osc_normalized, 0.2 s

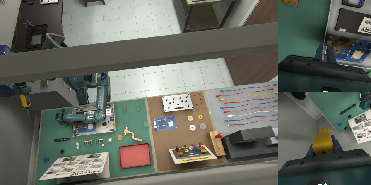R 336 -289 350, 58 -8 -81, 14 99 0, 42. L 406 -24 64, 1 0 -100, -23 97 -1, 14. Base. Camera 650 662 1529, -39 -10 -92, -16 99 -3

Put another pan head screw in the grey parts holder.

[0.000, 0.000, 0.000, 0.000, 0.000, 0.000, 0.42, -0.125, 0.033, -0.036, -0.001, 0.005, 0.052, 0.74, 0.000, 0.000, 0.000]
